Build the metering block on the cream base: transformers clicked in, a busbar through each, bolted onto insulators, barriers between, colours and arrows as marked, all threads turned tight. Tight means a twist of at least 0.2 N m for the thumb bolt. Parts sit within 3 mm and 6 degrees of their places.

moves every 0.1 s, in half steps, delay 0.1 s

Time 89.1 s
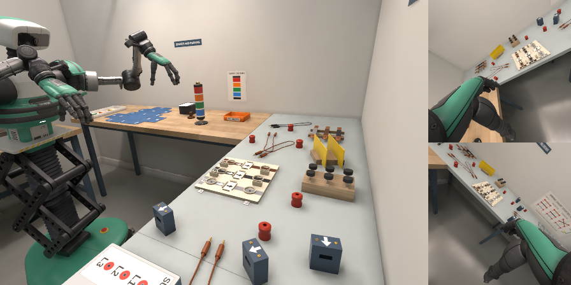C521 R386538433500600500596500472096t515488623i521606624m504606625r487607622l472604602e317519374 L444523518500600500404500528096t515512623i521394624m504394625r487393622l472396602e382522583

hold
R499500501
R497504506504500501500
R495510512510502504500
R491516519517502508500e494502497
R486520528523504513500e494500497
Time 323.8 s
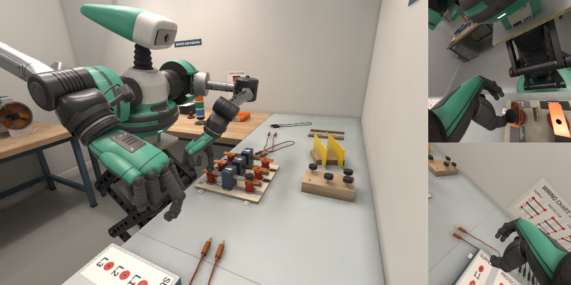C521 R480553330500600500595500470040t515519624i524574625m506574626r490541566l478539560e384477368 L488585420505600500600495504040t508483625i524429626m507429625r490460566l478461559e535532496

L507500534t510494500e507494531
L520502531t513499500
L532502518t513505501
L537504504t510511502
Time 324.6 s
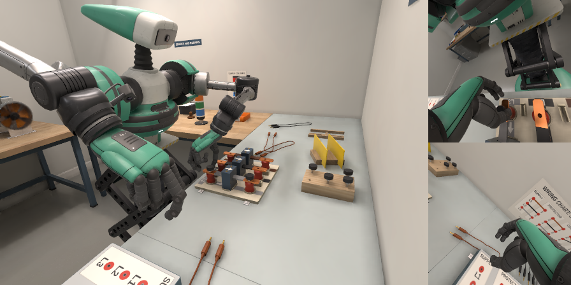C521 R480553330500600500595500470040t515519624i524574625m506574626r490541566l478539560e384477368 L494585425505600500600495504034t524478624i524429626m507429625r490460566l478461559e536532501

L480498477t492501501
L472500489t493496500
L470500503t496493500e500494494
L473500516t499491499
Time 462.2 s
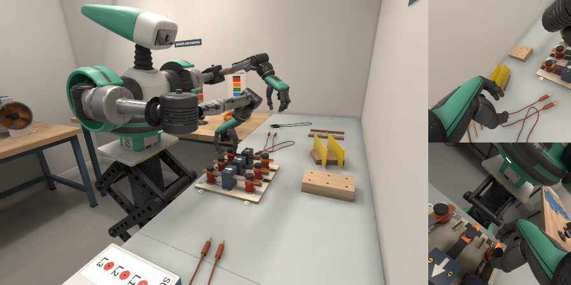C521 R511584458505600498408505538040t515516625i523572625m507572626r490540566l478539559e482529390 L566554495499600500432500574033t515477624i524429626m506429625r490460566l479461560e501522579

R471498514t500510499
R480498528t498510498
R493500534t496509498
R507500534e512496529
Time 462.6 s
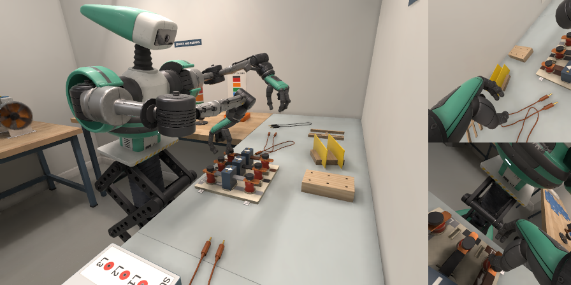C521 R505584460505600498408506539034t520523624i523572625m507572626r490540566l478539559e481529388 L566553494499600500432499574033t515477624i524429626m506429625r490460566l479461560e501522579

R521500524t493500500
R529500513t493496501
R531500498t495493502
R529500486t497491502
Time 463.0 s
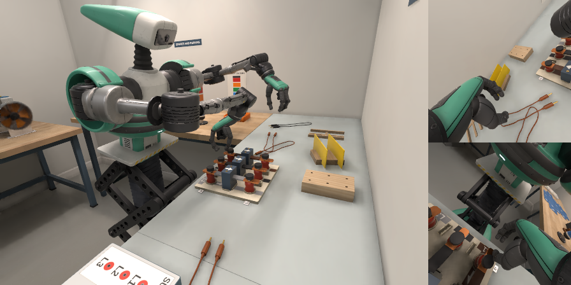C521 R508584465505600498408505538025t514532622i523572625m507572626r490540566l478539559e483529394 L566554495499600500432500574033t515477624i524429626m506429625r490460566l479461560e501522579

R523500475t500489502
R517500469t503489502
R517500472502500507500t507491502
R515498481503500511500t507496501
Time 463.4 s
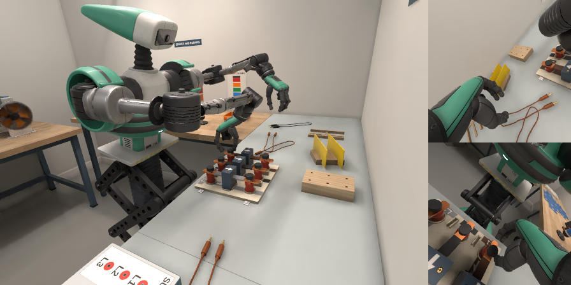C521 R513584461505600498408505538035t509522624i523572625m507572626r490540566l478539559e483529393 L566554495499600500432500574033t515477624i524429626m506429625r490460566l479461560e501522579

R510498492t504501500
Rt501503499
R500500500500500500500t500504499
hold
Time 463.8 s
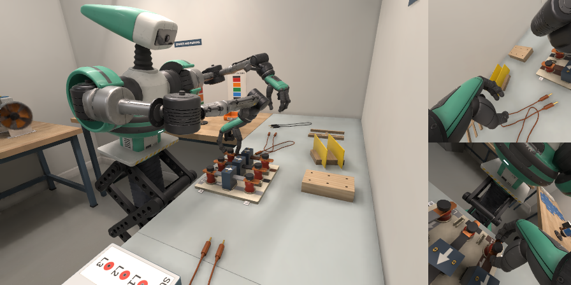C521 R515584459500600500407500538037t515520625i523572625m507572626r490540566l478539559e483530394 L566554495499600500432500574033t515477624i524429626m506429625r490460566l479461560e501522579

Rt500503500i500498500m500496499
Rt500508500i500492500m500490499
Rt500511500i500489500m500492499
Rt501510498i500496499m499496499r500500499
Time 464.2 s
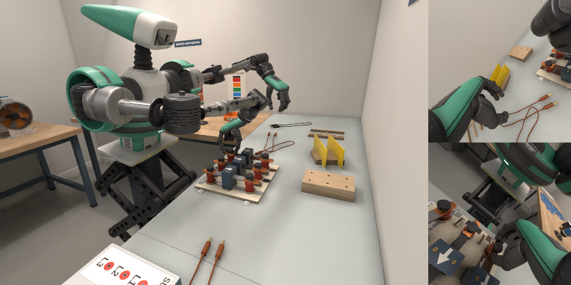C521 R515584459500600500407500538025t515526624i523567625m507565625r490540566l478539559e483530394 L566554495499600500432500574033t515477624i524429626m506429625r490460566l479461560e501522579

Rt502523492i499491497m499491496r500500497l501501498
Rt504536483i498486494m499483492
R499498501500510500500t504536482i498485494m499482491r500500497l501501497
R497498503500550500500t504536483i498483494m499480491r500500497e485496457
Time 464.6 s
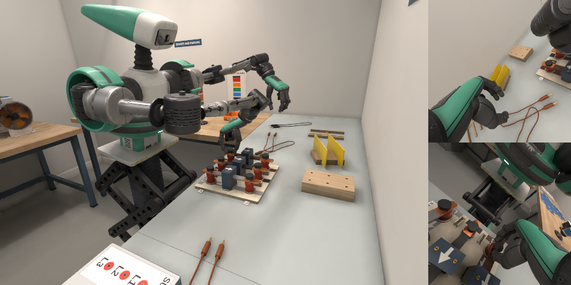C521 R515584458500600500408500538017t516531623i523562624m506564624r490540563l479540557e483530394 L566554495499600500432499574033t515477624i524429626m506429625r490460566l479461560e501522579

R497498503500592497500l500500498
R496498502500614497500r500500497l500500498
R497498503501618499500t502529487i497489496m500484493l500500498e445490405
R499498501501618499500t501526490i497492497m500486494r500501497l500501498
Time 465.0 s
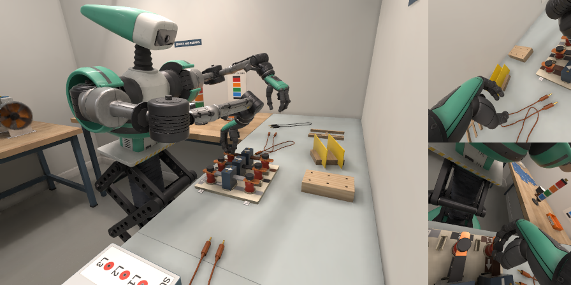C521 R515584458500600499448501585016t515531624i524560624m505563624r490540560l479540555e478530381 L566554495499600500432500574033t515477624i524429626m506429625r490460566l479461560e501522579

R500498503500616497500t502526490i498492497r500501497l500501498
R501498501500602497500l500501498e463436454
R503498500501588499500t506530487i498489496m500483492r500501498l500501498
R506498500501582499500t508534485i498489496m500480491e484420491
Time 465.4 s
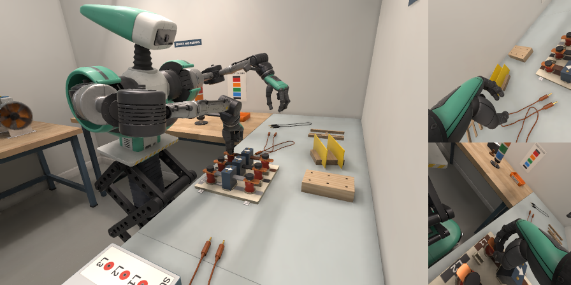C521 R514584459500600499520501598017t511531623i524560624m506565625r490541557l478541552e468522367 L566554495499600500432500574033t515477624i524429626m506429625r490460566l479461560e501522579

R504498498500580497500t510537482i497487495m499477489r500501499e492450500
R504498498499578499500t511537482r500502499e497502497
R504500498499580499500t513538481i497486494m498474488e504556496
R507498498500596497500t515537482i497485494m503475488e516578509
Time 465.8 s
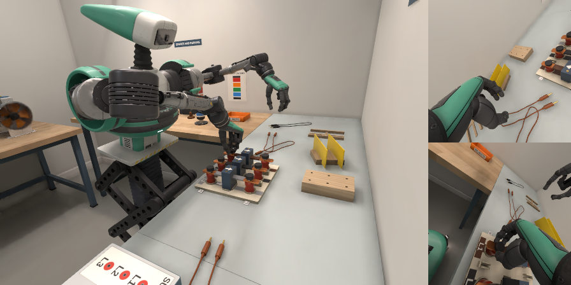C521 R513584460499600500567501574014t508533623i523559624m501564625r490543556l478542551e466514366 L566553495499600500432500574033t515477624i524429626m506429625r490460566l479461560e501522579

R505496497498612496500
R501496499500620497500
R503496497497614497500t518534484i497486495m497477489
R501494496497576497500t521531487i497489496m498479491
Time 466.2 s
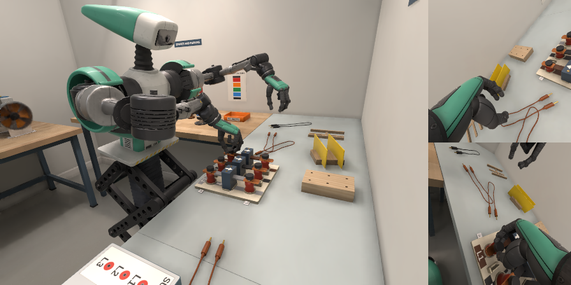C521 R514584460500600501600500509014t503533622i524558624m508566626r490543556l478542551e472526372 L566554495499600500432500574033t515477624i524429626m506429625r490460566l479461560e501522579

Rt523528489i497491497m499480492
Rt524525490m503483492
R499496499499504501500t522522492i497490496m500485493
Rt518519494i497490496m500488494
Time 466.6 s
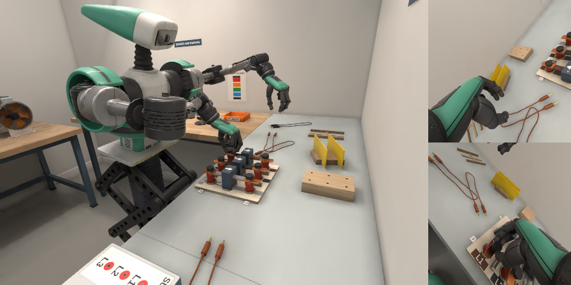C521 R515584459501600500599499486015t508532623i524563625m506562625r490543556l478542551e476528378 L566554494499600500433499574033t515477624i524429626m506429625r490460566l479461560e501522579

Rt516517495i497490497m499489495
R499496504499508501500t515516495i497491497
R497496506501548501500t516518494i498489496e524506545
R496496510500584500500t516522492i498487495e540496579
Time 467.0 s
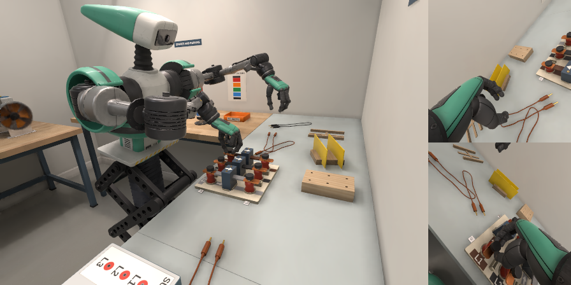C521 R515584458501600499598499480014t511531624i523563625m506558623r490543556l478542551e476528379 L566554494499600500432499574033t515477624i524429626m506429625r490460566l479461560e501522579

R496496513500570500500t516527489i498484494m499492496e534488570
R499496513499532499500t517531487i497481493m499491496e518488537
Rt517531485i497480492m500490495
Rt518530486m500491496
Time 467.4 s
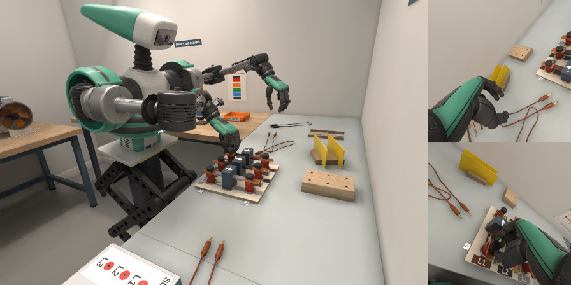C521 R514584458501600499583499444011t510534623i524564625m505556623r490543556l478542551e481527389 L566554494499600500432499574033t515477624i524429626m506429625r490460566l479461560e501522579

Rt514522491i497484494m500494497 L503502500499498499500t500498500i500504500m500503500
Rt505507498i499495498m499498499 L521512492497490497500t500496500i500506500m500505500
Rt500499500i501500500m500501500 L541524478497478497500t500496500i500506500m500505500
Rt500498500i501501500m500501500 L566536462496466496500t500496500i500505500m500505500
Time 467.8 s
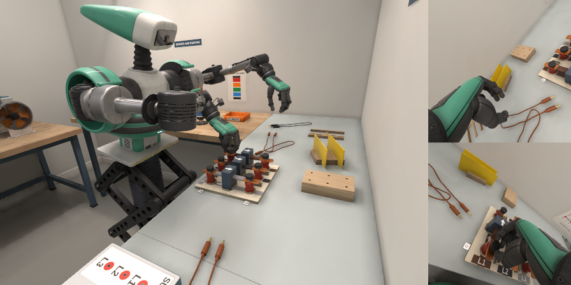C521 R514584458501600499583499444012t510533623i523565625m505556623r490543556l478542551e482527389 L569555493501600499429501570027t515475624i524433626m506433625r490460566l479461560e502522578

Rt501498500i500501500m500502500 L582546450494458492500t500496500
Rt501498500i500502500m500502500 L595552442495452490500t500501500m500501500e575490438
Rt502494500i500505500m500507500r500499501l500499501 L597554439494448489500t501491498i499505498m500505498r500500499l500500499e578488425
Rt504492501i500506500m501511501r500499502 L594552440494450489500t500499500i500500499m500501500r500499500l501500500e575490417
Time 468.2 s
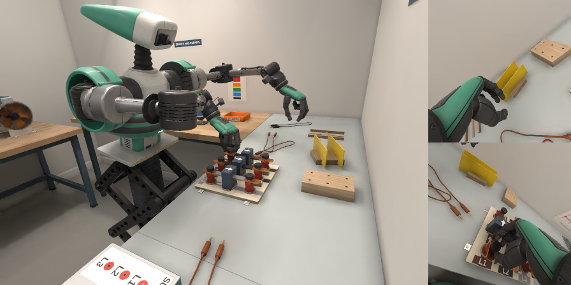C521 R514583459501600499583499444019t509530623i524567626m505560624r490543556l478542551e482527390 L586564483505600497411506546021t515472624i524437626m506436625r490460566l479461560e514521569

Rt506492501i500504500m501511501r500498506l501498505 L585550444497454489500t500494499i500503499m500503499r500500499
Rt504497501i500500499m502507501r500499504l501499504 L567538455498462490500t501488497i499505499m500505498r500500497l501499498
R500496500i500498500m501502501r500498507 L548526468500474492500t500501501i500498501m500498501r500500501l500499500
R498478496i500499500m501499500l501499503e501480496 L526512483500486494500r500500501l500500501
